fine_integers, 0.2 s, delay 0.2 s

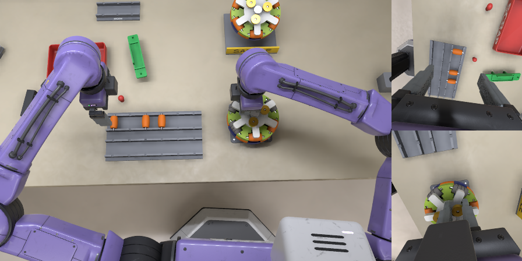R 475 16 96, 0 0 -100, 100 10 0, 25. L 438 365 175, 0 0 -100, 100 7 0, 94. Base. Camera 142 132 963, 29 1 -96, 5 -100 0
47512,1640,9625,21073,23270,8,2497,43824,36476,17470,21382,22995,3,9400,0,0,0

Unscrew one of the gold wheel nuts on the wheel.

48123,1435,9566,27731,14702,-5,3997,43804,36466,17490,21383,22996,12,9400,9,0,0
